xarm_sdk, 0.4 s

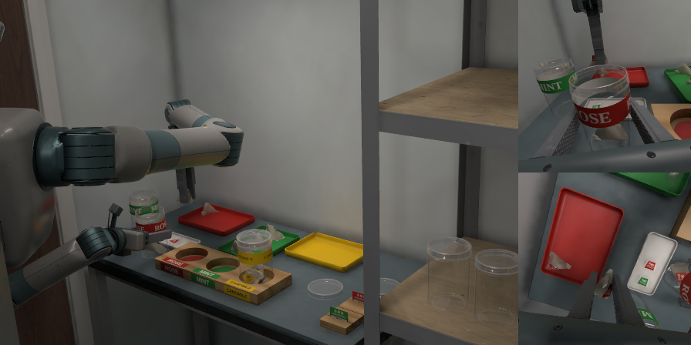R 741 -271 113, 1 0 -100, -92 38 -1, 27. L 575 -208 71, 90 -34 -27, -35 -94 0, 79. Base. Camera -1295 -773 871, 94 13 -32, 12 -99 -6
right.set_servo_cartesian([741.4, -271.4, 113.1, -179.3, 0.3, -112.5])
right.set_gripper_position(182)
left.set_servo_cartesian([574.8, -208.2, 71.0, 179.3, -74.6, -19.7])
left.set_gripper_position(522)
base.move(0.0, 0.0, 0.0)

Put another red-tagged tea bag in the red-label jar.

right.set_servo_cartesian([629.4, -237.7, 183.1, -179.6, 0.2, -97.3])
right.set_gripper_position(169)
left.set_servo_cartesian([574.9, -208.3, 70.3, 179.2, -74.3, -19.6])
left.set_gripper_position(431)
base.move(0.1, 0.0, 0.0)
